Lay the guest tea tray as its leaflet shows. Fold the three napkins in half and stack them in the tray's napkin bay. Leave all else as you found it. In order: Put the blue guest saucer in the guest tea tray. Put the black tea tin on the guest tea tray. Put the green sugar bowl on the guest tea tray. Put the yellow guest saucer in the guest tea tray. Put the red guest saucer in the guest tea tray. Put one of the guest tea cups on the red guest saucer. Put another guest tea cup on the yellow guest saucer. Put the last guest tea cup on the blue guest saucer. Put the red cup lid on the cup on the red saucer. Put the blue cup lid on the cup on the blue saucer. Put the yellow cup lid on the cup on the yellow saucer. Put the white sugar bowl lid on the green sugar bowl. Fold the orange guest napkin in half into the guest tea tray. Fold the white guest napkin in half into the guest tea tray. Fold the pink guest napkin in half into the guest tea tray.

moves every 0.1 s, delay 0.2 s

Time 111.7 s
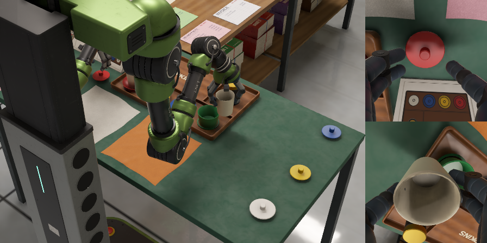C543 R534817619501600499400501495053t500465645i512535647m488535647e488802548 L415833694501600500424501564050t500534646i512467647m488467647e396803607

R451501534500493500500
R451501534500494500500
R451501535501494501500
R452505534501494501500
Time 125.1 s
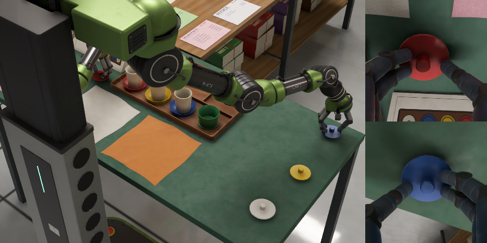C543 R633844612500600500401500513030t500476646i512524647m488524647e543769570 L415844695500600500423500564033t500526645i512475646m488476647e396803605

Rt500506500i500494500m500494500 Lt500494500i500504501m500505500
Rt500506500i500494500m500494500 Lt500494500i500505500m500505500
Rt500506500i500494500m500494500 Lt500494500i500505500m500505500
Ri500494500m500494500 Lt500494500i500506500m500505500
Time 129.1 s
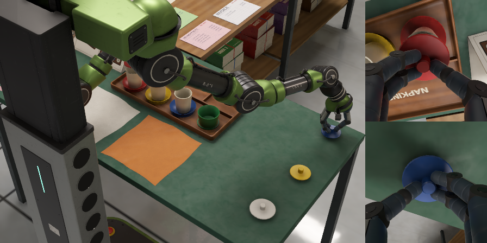C543 R633844612500600500401500513009t500487645i512514647m488512646e543769570 L451818681500600500450500586008t500512645i512485646m488488646e405802611

hold
hold
Rt500504499i500493497 L499500499
L500502500501500500500
L500504500
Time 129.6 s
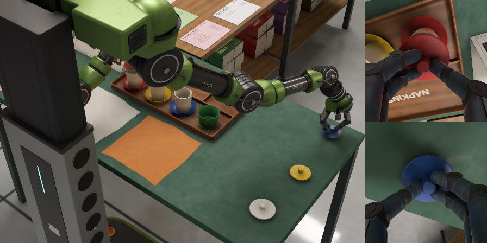C543 R633844612500600500401500513009t500487645i512514647m488512646e543769570 L451820681501600500450501587008t500512645i512485646m488488646e405802611

L500506500
L499506500
L499506500
L499506500
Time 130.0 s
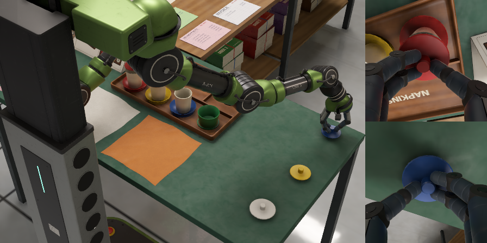C543 R633844612500600500401500513009t500487645i512514646m488512646e543769570 L451821681500600500450500587008t500512645i512485646m488488646e404802610

L499506499
L499506499
L499506499
L499506500
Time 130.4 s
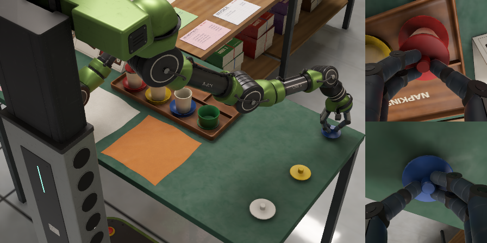C543 R633844612500600500401500513009t500487645i512514646m488512646e543769570 L451823681500600500450500587008t500512645i512485646m488488646e404802610

L499506500
L499505500
Ri500494498m500499500 L499499500
hold
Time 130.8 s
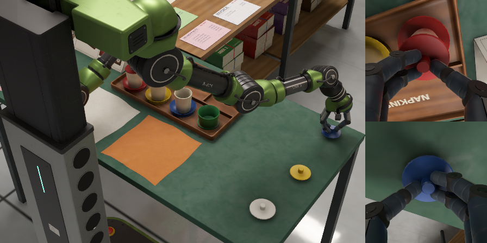C543 R633844612500600500401500513009t500487645i512514646m488512646e543769570 L451825681500600500450500587008t500512645i512486646m488489646e403802609

hold
hold
hold
hold
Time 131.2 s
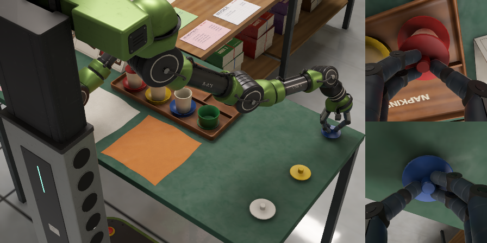C543 R633844613500600500401500513009t500487645i512514646m488512646e543769570 L451825682500600500450500587007t500512645i512486646m488489646e403802609

L498500499t500495498i500506498m500504499
Lt500498499i500502499m500501499
Lt500501500i500499500m500499500
Rt500506498 Lt500502500i500498500m500498500
Ri500493498 Lt500503500i500497500m500497500
Lt500504500i500495500m500495500
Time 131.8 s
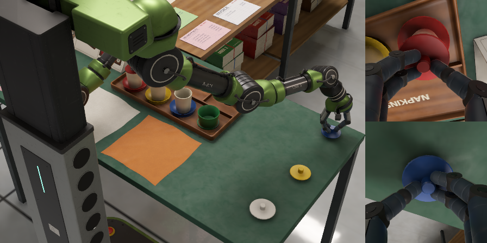C543 R633844612500600500401500513009t500487645i512514646m488512646e543769570 L451825681500600500450500587010t500513645i512485646m488488646e403802609

Rm500498499 Lt500513500i500488500m500487500
Lt500515500i500487500
Lt500514500i500487500m500492500
Lt500510500i500491500
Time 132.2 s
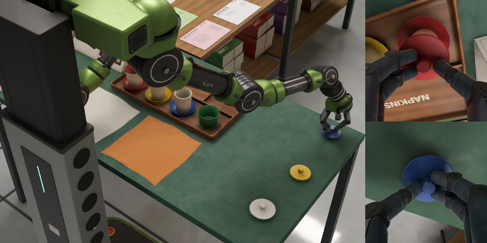C543 R633844612500600500401500513008t500487645i512514647m488512646e543769570 L451825681500600500450500587024t500520645i512478646m488480646e403802609

Lt500500501i500499501
Lt500497500i500502500m500501500
Lt500492499i500506500m500504500
Lt500491498i500508499m500506499
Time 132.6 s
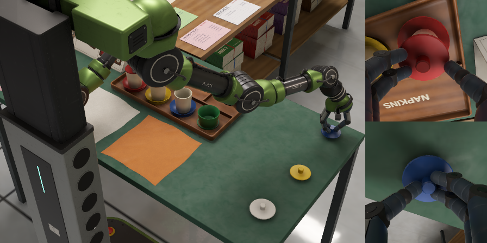C543 R633844612500600500401500513008t500487645i512514647m488512646e543769570 L451825681500600500450500587041t500530645i512469646m488475646e403802609

Lt500495499i500505499m500503499
Lt500496499i500505499m500502499
Lt500504502i500500501m500496501
R497494499 L499497500i500499501
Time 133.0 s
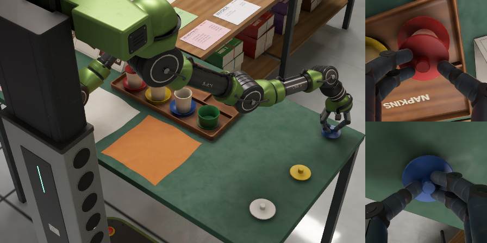C543 R633844612500600500401500513008t500487645i512514647m488512646e543769570 L451825681500600500450500587027t500522644i512476645m488480645e403802609

R495486499 L499494500
R493474500 L499490500i500498501m500497501
R490461501 L499486500t500501500i500499500
R484454502 L499482500500499501500i500499500
R474452503500499500500t500506498i500491497 L498480499m500499500
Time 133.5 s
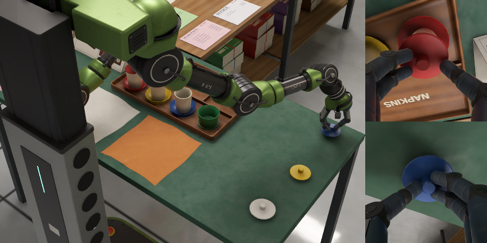C543 R632841612500600500401500513008t500487645i512514647m488512646e542771570 L451823681500600500450500587033t500526646i512475646m488476646e404802609

R463459506500498500500t500507497i500491496m500497499 L495479498t500501500i500499500
R452469510500496500500 L491481497500501500500
R444480512500495500500 L486485495500502500500
R440487513500494500500 L482490494500503500500
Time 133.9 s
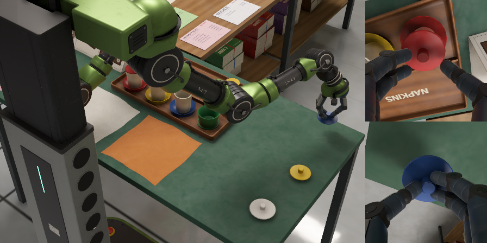C543 R625826613500600500401500513008t500487645i512514646m488512646e535778568 L451818681500600500450499586035t500527646i512474647m488474647e406802611

R439490513500494501500 L479494492500503500500t500501500i500499500m500499500
R439490514499494501500 L478497492500504500500
R440491514499494501500 L478499492
R440491514500494501500 L478499492500503500500
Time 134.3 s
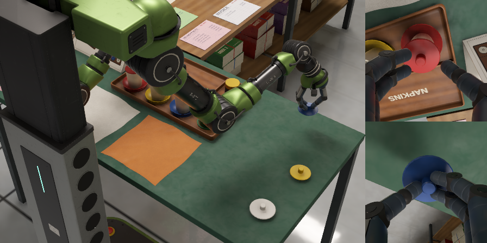C543 R607821617501600501400501507008t500488645i512514646m488512646e523787566 L446813680500600501452499588036t500527646i512474647m488474647e403802610

R440491514500494501500 L478500492500503500500m500499500
R440491513500494501500 L478499492500504500500
R440491513500494500500 L478499492500504500500
R440492513500494500500 L478499491
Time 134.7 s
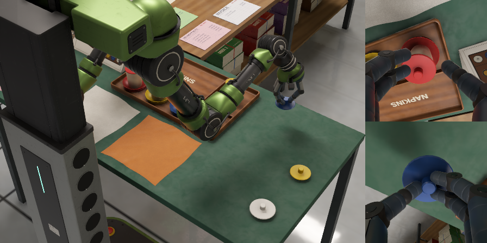C543 R587818622500600500400500500008t500488645i512514646m488512646e512792564 L439813677500600500455499589038t500528646i512473647m488473647e399803605

R440493514500494500500 L478500491500503500500t500501500i500499500
R440495515500495501500 L478501491500503500500
R440497515500496501500 L479502491500504500500m500499500
R440499515500496501500 L479503490500503500500i500499500
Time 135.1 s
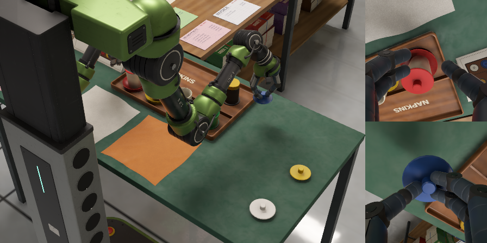C543 R568815626501600500400501493008t500488645i512514646m488512646e503796562 L432813674500600500459500591038t500528646i512473647m488473647e394803600

R440499515 L479503490500503500500t500501500i500499500
R440500515500497501500 L480504490500503500500
R440500516500497501500 L480505490500503500500t500501500i500499500m500499500
R441500516500496501500 L481506490500503500500
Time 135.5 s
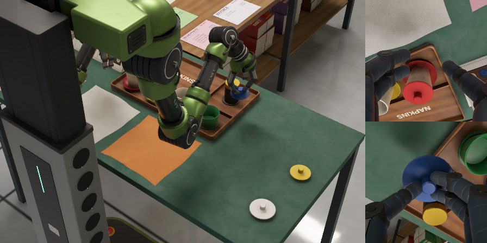C543 R548815631501600500401501488008t500488645i512514646m488512646e495798560 L425814671500600500462500593040t500529646i512472647m488472647e390803594

R441500516 L481507489500503500500t500501500i500499500m500499500
R440500515500497500500 L481507489i500499500
R440500515500497500500 L481508489500503500500t500501500i500499500m500499500
R440500515500496500500 L481508489i500499500
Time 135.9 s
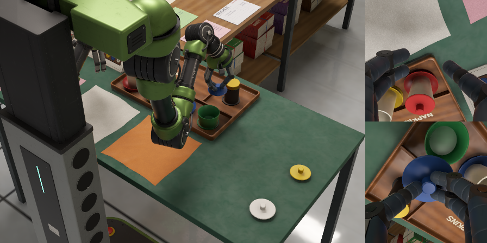C543 R528815636500600500401500485008t500488645i512514646m488512646e489799560 L419816668500600500465500594041t500530646i512471647m488471647e386802587

R445501514 L482507489500503500500t500501500i500499500m500499500
R451504513500497501500 L484506490
R464508509 L487505492500502500500
R479513505 L490504494
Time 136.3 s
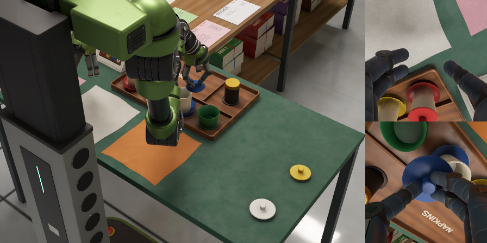C543 R509815642501600500402501481008t500488645i512514646m488512646e484799562 L412819665500600500468500595043t500531646i512470647m488471647e383801579

R491512501 L494502496
R498509499
L499500498501501501500
hold
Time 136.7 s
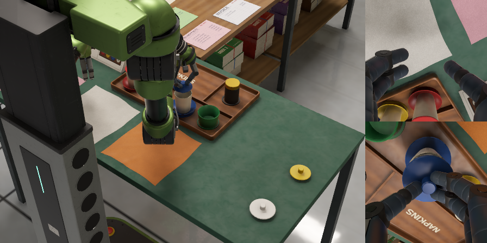C543 R499818644501600500402501479008t500488645i512514646m488512646e481799562 L409820663500600500470500595044t500531646i512470647m488470647e382800574

hold
L500499499500500500500
hold
hold
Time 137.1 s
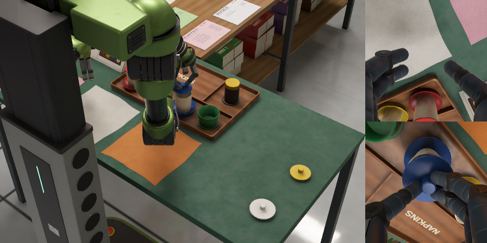C543 R499819644500600500402500479008t500488645i512514646m488512646e481799561 L408821663499600500471499596044t500531646i512470647m488470647e382799573

hold
hold
hold
R501500498
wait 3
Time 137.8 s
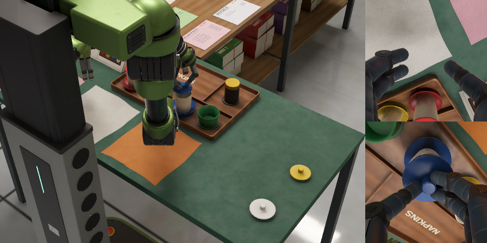C543 R499820644500600500402500479008t500488645i512514646m488512646e481799561 L408821663500600500470500595044t500531646i512470647m488470647e382799574

R500499499
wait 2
R500501499
R500503499
R500505499500499500500
R500505499
R500505499
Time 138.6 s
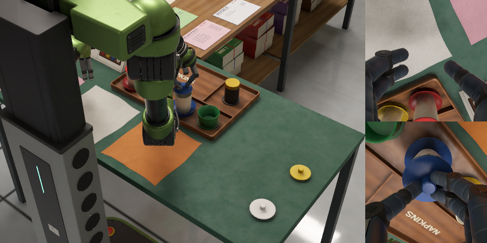C543 R500820644500600500402500480008t500488645i512514646m488512646e481799561 L408821663500600500470500595044t500531646i512470647m488470647e382799574

R500505499
R500506499
R500506499
R500506499
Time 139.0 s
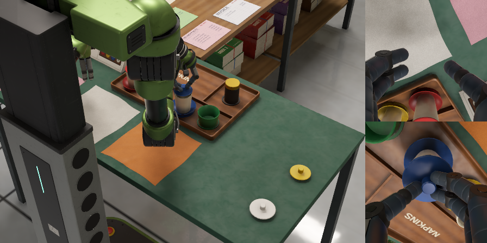C543 R500822644500600500402500479008t500488645i512514646m488512646e481799560 L408821663499600500470500595044t500531646i512470647m488470647e382799574

R500505499
R500505499
R500505499
hold
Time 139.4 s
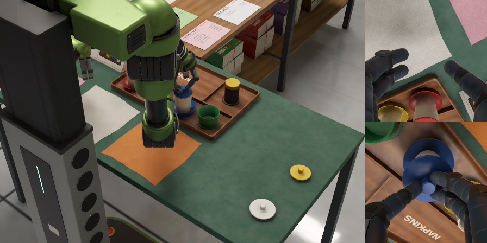C543 R500824644500600500402500479008t500488645i512514646m488512646e481799560 L408821663499600500470500595044t500531646i512470647m488470647e382799574

R500499499
hold
hold
hold
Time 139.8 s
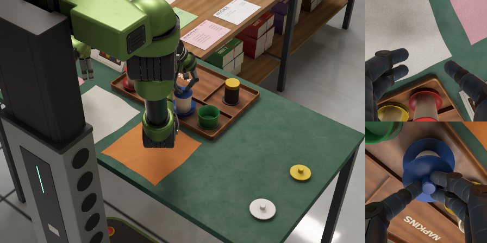C543 R500825644500600500402500479008t500488645i512514646m488512646e481799559 L408820663500600500470500595044t500531646i512470647m488470647e382799574

hold
hold
Rt500506498m500498500
Rt500503499i500496498m500499500
Rt500499500i500501500m500501500
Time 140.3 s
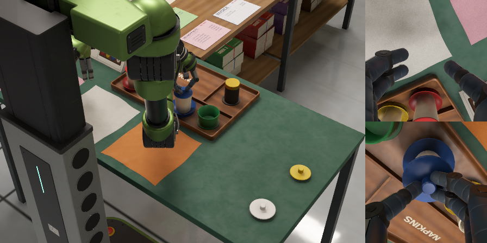C543 R500825644500600500402500479008t500488645i512514646m488512646e481799559 L408821663500600500470500596044t500531646i512470647m488470647e382799574

Rt500498500i500502500m500502500
Rt500497500i500503500m500503500
Rt500496500i500504500m500504500
Rt500491500i500509500m500510500
Rt500490500m500510500
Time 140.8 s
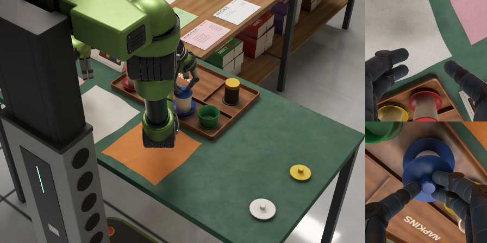C543 R500825644500600500402500479013t500485645i512516646m488514646e481799559 L408821663500600500470500595044t500531646i512470647m488470647e382799574

hold
hold
hold
hold
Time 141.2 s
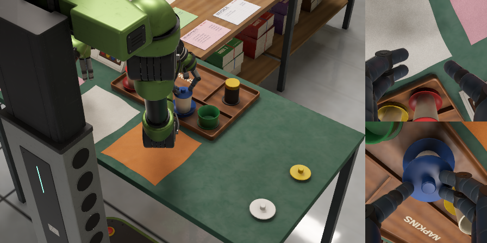C543 R500825644500600500402500479032t500475645i512525646m488524646e481799559 L408821663499600500470500595044t500531646i512470647m488470647e382799574

R500498499t500499500m500501500
R500491499
R501482498500501500500t500498500i500501500m500502500
R507473493500502500500
R516471485500504500500i500502500
R528479475500506500500
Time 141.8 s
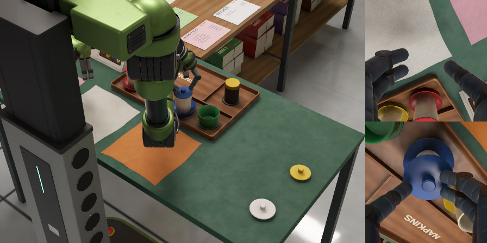C543 R500823644500600500402500479034t500474645i512525646m488525646e481799560 L408821663499600500470500595044t500531646i512470647m488470647e382799574

R538490466500508500500t500499500m500501500
R545499461500510500500
R548503459500510500500t500499500i500501500m500502500
R548504459500510500500
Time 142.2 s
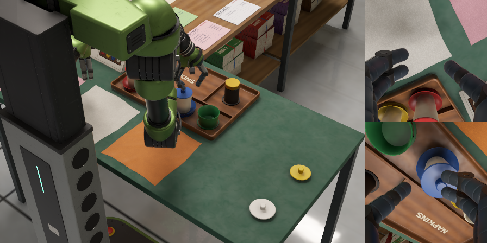C543 R507815638500600500401500485037t500472645i512527646m488526646e483800559 L408821663500600500470500596044t500531646i512470647m488470647e382799574

R547504458499510500500t500499500i500501500
R547504458499510500500
R547504459499510499500t500498500i500501500m500501500
R547505459500510499500
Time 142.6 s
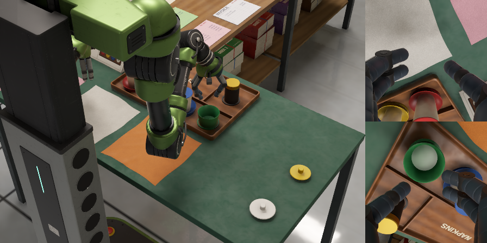C543 R523817625499600500400499496039t500472645i512527646m488528646e486802550 L409820663500600500470500595044t500531646i512470647m488470647e382799574

R547506459500510499500
R546508458500511499500
R546509458500511499500
R545511458500512499500
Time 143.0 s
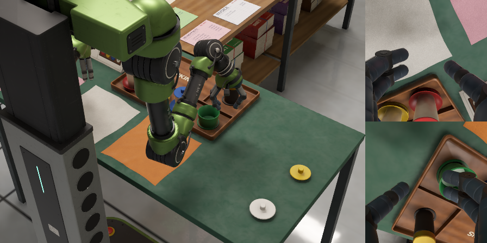C543 R539818612499600500400499507041t500470645i512528646m488529646e487802545 L409820663500600500470500595044t500531646i512470647m488470647e382799574

R545513458499512500500
R545513458499512500500
R545513458499512499500
R544513458500511499500
